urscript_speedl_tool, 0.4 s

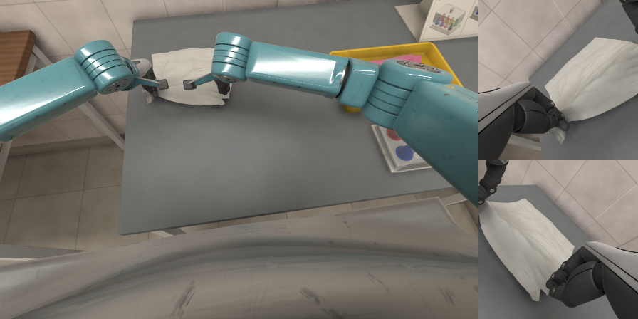R -43 492 427, 0 100 0, -13 0 99, 0, tips 12 43 123, 22 49 125, 4 54 125. L -230 492 411, 0 100 0, 14 0 -99, 0, tips 11 -62 119, 20 -46 121, 4 -73 124. Base. Head -9 66. Camera 546, 0 91 41, 100 0 0

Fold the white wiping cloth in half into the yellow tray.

speedl(in_tool([0.002, 0.001, 0.005, 0.00, 0.00, 0.00]), a=5) # right
rq_move(240) # right
set_thumb([-0.001, -0.029, 0.002]) # right
set_index([0.003, 0.030, 0.005]) # right
set_middle([0.000, 0.024, 0.001]) # right
speedl(in_tool([0.000, 0.000, -0.001, 0.00, 0.01, 0.00]), a=5) # left
rq_move(255) # left
set_thumb([0.000, 0.000, 0.000]) # left
set_index([0.000, 0.000, 0.000]) # left
set_middle([0.000, 0.000, 0.000]) # left
set_base([0.000, 0.000, 0.000])
set_head([0.00, 0.00])
